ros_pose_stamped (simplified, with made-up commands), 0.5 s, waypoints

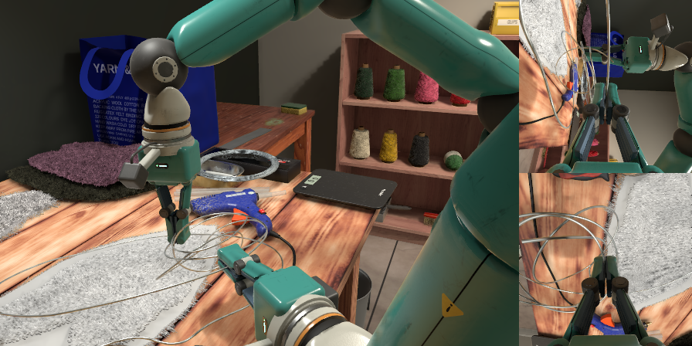R 595 -103 138, -2 4 -100, 96 -29 -3, 0. L 516 35 174, 47 -88 0, 0 0 100, 0. Camera 504 452 446, -5 -93 -37, -100 6 -2
right_pose: {position: {x: 0.5954, y: -0.1026, z: 0.1379}, orientation: {x: -0.803, y: -0.595, z: -0.006, w: 0.021}}
right_gripper: {position: 0.0002}
left_pose: {position: {x: 0.5159, y: 0.0345, z: 0.1740}, orientation: {x: 0.686, y: 0.174, z: 0.172, w: 0.685}}
left_gripper: {position: 0.0003}

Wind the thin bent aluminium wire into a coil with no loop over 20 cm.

right_pose: {position: {x: 0.5960, y: -0.1015, z: 0.1374}, orientation: {x: -0.803, y: -0.596, z: -0.006, w: 0.021}}
right_gripper: {position: 0.0181}
left_pose: {position: {x: 0.5161, y: 0.0347, z: 0.1743}, orientation: {x: 0.683, y: 0.176, z: 0.172, w: 0.687}}
left_gripper: {position: 0.0000}
